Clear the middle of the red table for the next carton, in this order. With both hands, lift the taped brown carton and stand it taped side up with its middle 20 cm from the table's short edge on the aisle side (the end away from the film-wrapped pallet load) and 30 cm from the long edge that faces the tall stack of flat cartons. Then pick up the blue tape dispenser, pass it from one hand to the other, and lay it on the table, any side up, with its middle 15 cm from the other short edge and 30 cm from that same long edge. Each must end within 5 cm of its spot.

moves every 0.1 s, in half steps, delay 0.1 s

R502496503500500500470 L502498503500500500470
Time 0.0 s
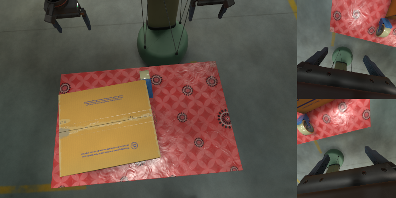C570 R421649383500600500400500491110e353570488 L554643391500600500400500490110e672606432

R499496508500502497500 L500500500500498503500
R494498519501504494500 L495502493499496506500
R488502535504506488500 L488508484500494510500
R482504550506510481500 L481514474499492516500
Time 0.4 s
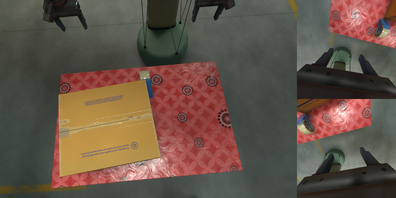C570 R419649386505600501400505493080e350575492 L553644389496600500401496488080e672608431

R478506552505510479500 L480518472498490518500
R480506544504508482500 L484514474499490516500
R482504537506508484500 L489510478500492514500
R481504536507508485500 L489512478500492514500
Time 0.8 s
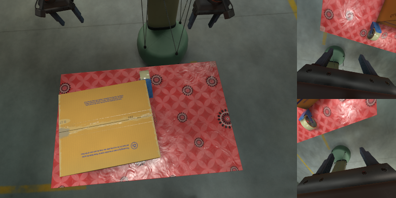C570 R415651395520598504402520501080e340597503 L549648383484599499403484481080e673614431

R479506532505508487500e474628516 L488512479498492514500
R480508524504506488500e483654500 L488510484498492511500
R482512516504506488500e495654489 L488508484500494510500
R481510511504506488500e506624488 L488506484500494510500
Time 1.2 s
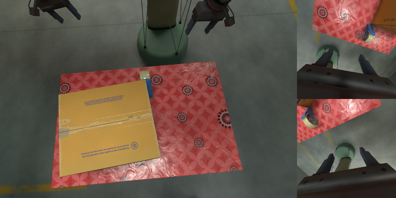C570 R411653399530595505405530506080e336635503 L546651378476597498406476476080e673619430

R482510513505506489500e509592496 L491506484498494511500
R483512514506506488500e508560501 L492508486498494511500
R477516495506510481500e503530510 L484514474499490516500
R466526473507514473500e507540503 L474520460497486524500
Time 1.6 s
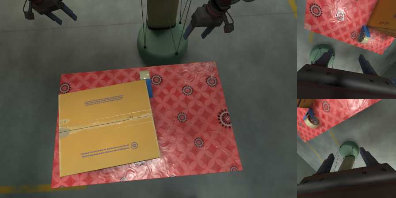C570 R406656400541591507409540513080e338653504 L543653373467594496410467470080e673623430

R464530449510516469500e511540485 L469526453498482528500
R472530434510516469500e509518471 L470526450498482528500
R483524424508516467500e506494464 L470524450498484528500
R488522420508518467500e507490458 L472522454499484530500
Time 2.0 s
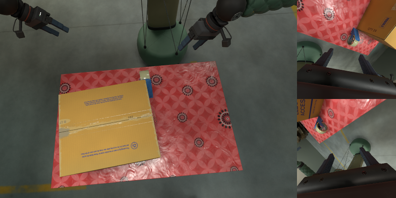C570 R399664386563577507424559527080e340659500 L535660362449586490423450460080e672634429

R489518419508518467500e517512444 L474520453498482531500
R491516418508518467500e532554431 L474524453498482528500
R496516415508518467500e545580421 L472524451498482528500
R496516412508518467500e554586417 L470522450498482528500
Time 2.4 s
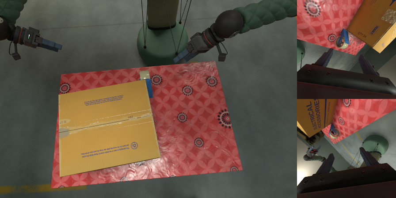C570 R396668367581559502446574540080e345666489 L529665351434573482442435451080e670645429

R498516411507518468500e558580417 L472522451498482528500
R499512412507516468500e560568418 L474520453498482528500
R502512413508516470500 L475520451496482530500
R500510414508516470500 L474520453496484530500
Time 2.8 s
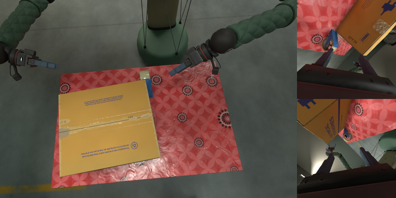C570 R395672350591540495467580549080e353677477 L523670341424559473461426446080e668653429

R501512411506514474500 L474522453498482528500e465558493
R499514412504512482500 L474520453498482528500e463554492
R499516412504508488500 L477520450498482528500e459560495
R500516414 L476520453498482528500e454562494
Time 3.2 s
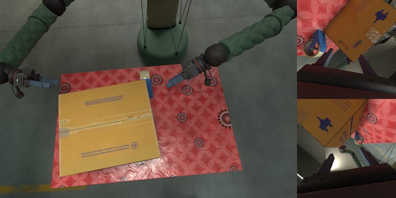C570 R394676327597523488488582556080e368685456 L516676329417540461488419443080e661668429

R500514421 L479520456497484527500e454558494
R501512428 L481516460497486524500
R500508448 L486510470498488518500
R503504466 L490504483499492513500
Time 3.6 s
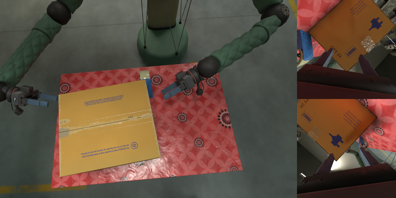C570 R393680313597522488488582556080e377681442 L512680320416526453507418443080e655676428

R501498484 L494502495499496506500
R502496496500502500500
hold
hold
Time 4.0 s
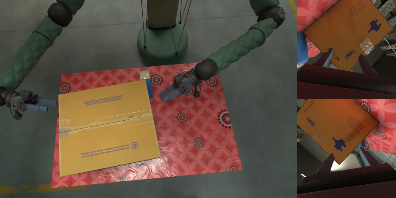C570 R393681309597522487489582556080e381678436 L511681318416522450511418444080e653680428

L501496502
hold
R504496502
R510496497 L495496503
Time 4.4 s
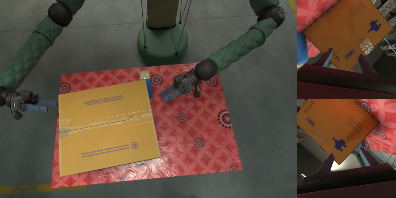C570 R393681309597522487489582556080e381678436 L511681318416523450511418444080e652680428

R520496491 L487496499
R530496481 L478496496
R539496472 L472496495
R547496466 L467496494
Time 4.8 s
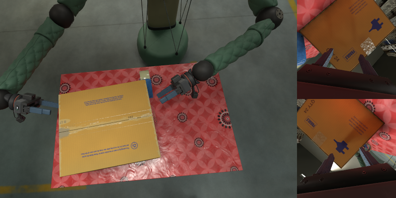C570 R399681304597522487489582556080e385677432 L506681317416523451511418444080e648680426

R550496467 L465498493e458500479
R546496475 L465496496
R540496484 L470496496
R530494494 L477496499
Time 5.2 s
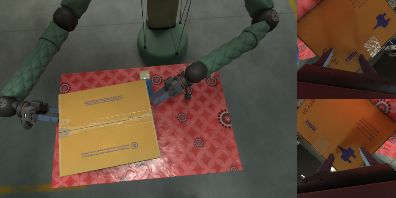C570 R407681298597522487489582556080e390676427 L500681315416523451511418444080e644679424

R522494499 L484494502
R514492502 L490492500
R516484501 L489484498
R518472497 L490472497
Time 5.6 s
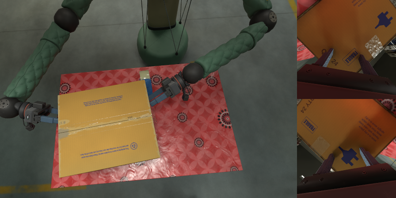C570 R410681297597522487489582557080e391677427 L498681314416523450511418443080e641679423

R519462496 L491460494
R520452493 L491450491e476478480
R519446492 L490444490e475474479
R519450492 L491448491e472482481
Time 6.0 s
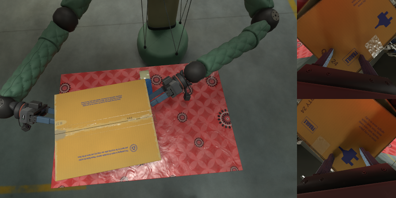C570 R410671294597523487489581557080e392672424 L498672311416523450511418443080e641674420

R518462494 L491460494e472490485
R518474497 L490474497e474496487
R516484501 L490484500e473504490
L488490501e474506491
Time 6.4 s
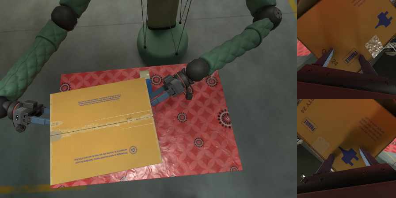C570 R411666292596523487489581557080e393669422 L499667310416523450511419443080e640671419

Le474506491
hold
hold
R525496507 L498494504
R536496509 L509494506
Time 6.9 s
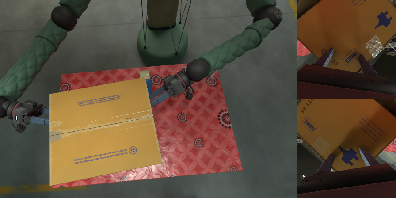C570 R411666292596523487489582557080e393669422 L498667310416523450511418443080e640671419

R553496512497500500500e510514497 L526492509498502501500
R566494514e511522502 L540492508
R582496518498500501500 L556494509498502501500
R592498518498500501500 L567496511498504501500
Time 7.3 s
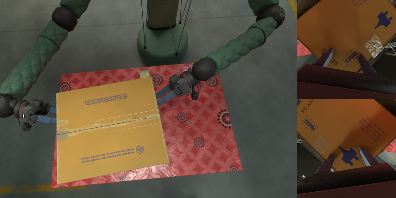C570 R420666294596522486490582557080e391676426 L508666311416523451511418443080e649672423

R597498519498500501500 L571496511e527524525
R600496520497500500500 L574496511498504501500e529522526
R600496520497500500500 L574494511e527524527
R600496520500500500500 L574496511e524526527
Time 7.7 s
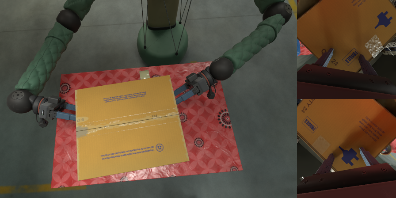C570 R437666297596522484491582557080e392684430 L526666312415523453509418443080e660675431

R597496519500500500500 L571496511498504501500e520526525
R600498520497500500500 L573496509e519526526
R600498520497500500500 L574496511498504501500e519524526
R598496521 L571494511e516524526
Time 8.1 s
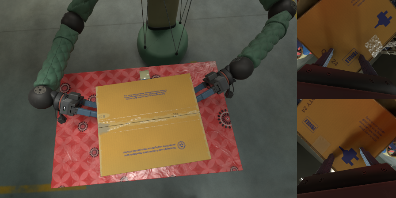C570 R456666300596522482492582557081e394690432 L544666314414523454508418443080e669677439

R600496520498500501500 L574496511498504501500e516524526
R600496520498502501500 L574494511e515520524
R598498521 L573498509498504501500e513518522
R598498521497500500500 L573496509e512514521
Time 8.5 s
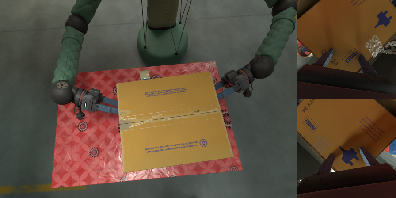C570 R474666304595523480492582557081e398695432 L563666316414523456507418443080e677679446

R598498521497500500500 L573496509498504501500e512514521
R598496521 L573496509e511514519
R597498522498502501500 L571496511500504503500e509512516
R596498525 L570496512500506503500
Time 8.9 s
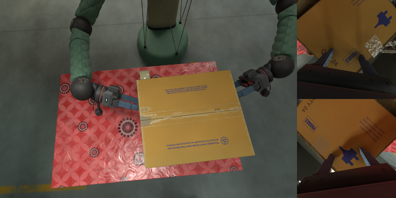C570 R492666307595522479494582557081e403699431 L581666317413523457506418443080e683680453

R583500534497504500500 L558498513498508501500
R571504545499508498500 L545502512498510501500
R553506558500512500500 L525504514498514501500
R541506569498514501500 L510506517498516501500
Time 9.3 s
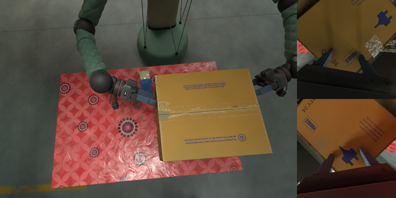C570 R505667313594522474497582558081e404702433 L594667319411523462504418442080e686681457

R529512575497516500500e469520542 L498510518498518501500
R523516577499516498500 L493514517498520501500
R519520565500514500500 L489518515500518503500
R518524549500510500500 L486524512500514503500
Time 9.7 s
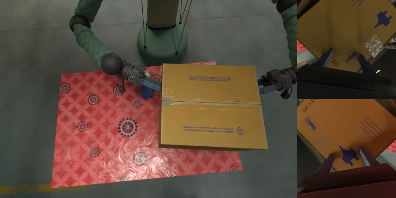C570 R510670328590522462504582557081e394706445 L599670322407523473496418443080e685682457

R516530533500506500500 L486528508498510501500
R513530522500504500500 L485528506498506501500
R513526511 L485522506e483512490
R511520505 L485518506
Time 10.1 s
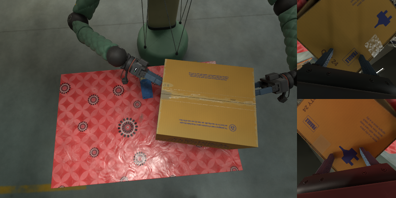C570 R511676335587523456508582557081e389709452 L600677324405523480492418443080e683685456

R511514502 L485510503
R511510502 L485506503
R511506502 L485502503
R511506502 L485502503
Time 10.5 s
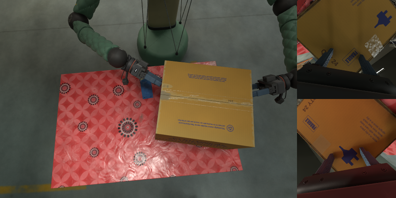C570 R511679336587523456508582557081e389710453 L600680324405523480492418443080e682686457

R512506499 L484502502
R512506499 L484504502
R510506500
R511504502 L485502503
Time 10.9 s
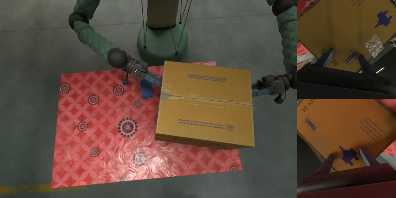C570 R511680335587522456507583556080e390710454 L600681324405522480493418444080e682687457

hold
R513502501
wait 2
R508502501 L490498503
R504502502 L495496503
R493498505 L509490509502500499500
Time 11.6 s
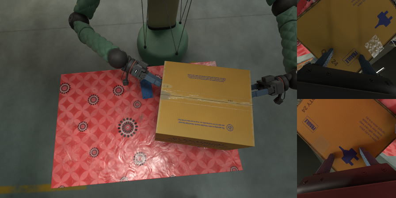C570 R511681336587522456508583556080e390711454 L599681324405522480493418444080e682687457

R481494508 L522480517499500496500
R465488510505498504500 L528462532496500491500
R455486510509494509500 L524450547494502485500
R449488504511492512500 L508444560492502479500
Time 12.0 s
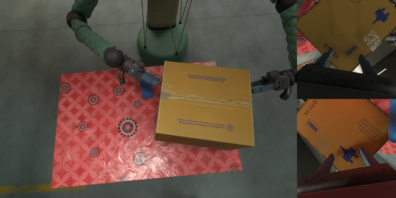C570 R505679337587526459504580559080e385707455 L604675330406528480487417446080e689682461

R446492499514490517500 L489440571490502473500e546446526
R445496495518488519500 L467448575489502471500e541446523
R440496491518488519500 L450456575488502469500
R440498491519488520500 L432468570490502468500
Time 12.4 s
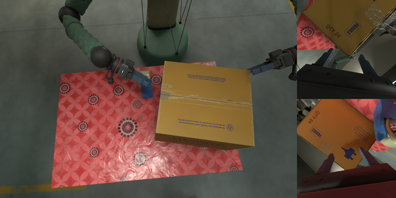C570 R492679336586542470489572569080e379697452 L598664345414546478468418453080e699671468

R441496493519486520510 L422474566490504468500
R441494490519486520500 L414484561488504469500
R443496492519488520500 L411492554488502469500
R441496493521488522500 L404498551488502469500
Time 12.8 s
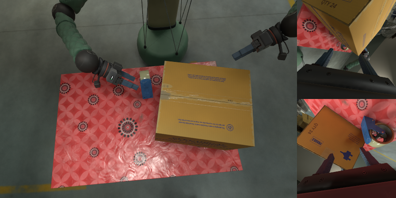C570 R481679334581556484474560576090e377690448 L583661357425561475451423460080e700664466

R441496493519488520500 L405502546488502469500
R441494493519486520500 L404508541490502468500e457476433
R441492493519486520500 L402510538490502468500e449476426
R442492495518488522500 L400514535488504469500
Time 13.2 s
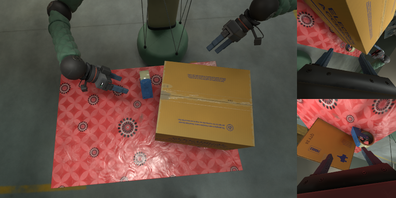C570 R466678332571570503457541580090e377678440 L559663367443576469431435468080e691657452

R442494495518488522500 L402518531488504469510
R441492493519488520500 L403520525488502469500
R441492493521486522500e525456455 L401526524488502469500
R441492493521486522500e520446459 L402530518488502469500e397480414
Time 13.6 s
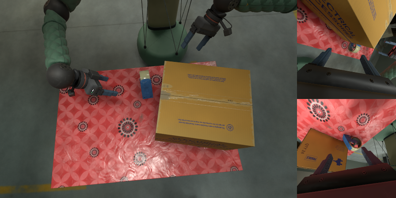C570 R453678330559578521444521580090e380670434 L537669372461584462417450475090e674654434

R445490495518488522500e517442461 L404530514488502469500
R450490496516490518500e516444467 L403532512487502468500
R460492496512492514500e515452472 L407536507488502469500
R474492499507494510500e514462475 L407540500488502469500
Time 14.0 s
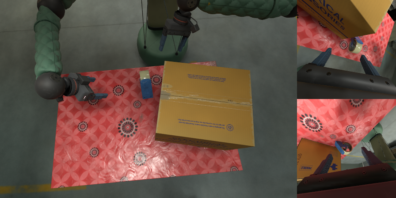C570 R443677329548581534437505577090e380660430 L519675374478587456408466479090e656649421

R487494499505496507500e515474480 L409546496488502469500
L414546490488500469500
R502496503 L418550485489502471500
L432544484490502475500
